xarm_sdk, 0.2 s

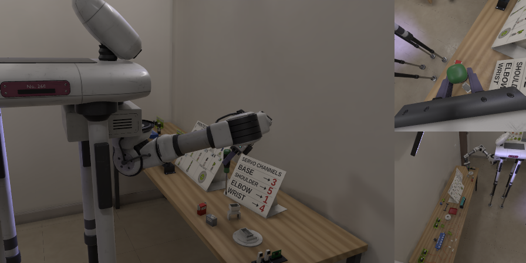R 668 136 259, -40 42 -81, 73 68 -1, 33. Base. Camera -14 -992 741, 42 87 -27, 91 -42 3
arm.set_servo_cartesian([667.7, 136.3, 259.5, -179.5, -35.7, 132.9])
arm.set_gripper_position(252)
base.move(0.0, 0.0, 0.0)

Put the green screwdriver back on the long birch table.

arm.set_servo_cartesian([667.5, 136.6, 259.9, -179.5, -35.7, 132.9])
arm.set_gripper_position(3)
base.move(3.6, -38.2, -0.1)
